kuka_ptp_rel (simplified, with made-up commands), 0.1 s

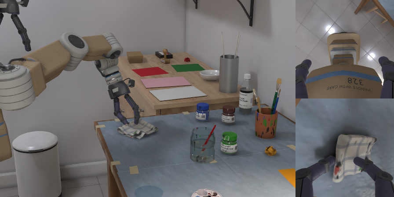R joints 105 -16 132 31 63 62 -16, 550 -293 790, -2 -42 -91, -19 -89 42, 34, tips 0 -26 146, 0 25 147. L joints 154 -17 -129 56 81 104 42, 283 -24 1089, 0 0 -100, 0 -100 0, 126, tips 0 75 146, 0 -74 147. Torso joints 337. Camera -699 -1101 1359, 82 48 -31, 50 -86 -1

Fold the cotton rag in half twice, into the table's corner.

R: PTP_REL {A1 0.13, A2 -0.04, A3 0.45, A4 -0.06, A5 -0.21, A6 0.43, A7 -0.06}
R: GRIP(35.2)
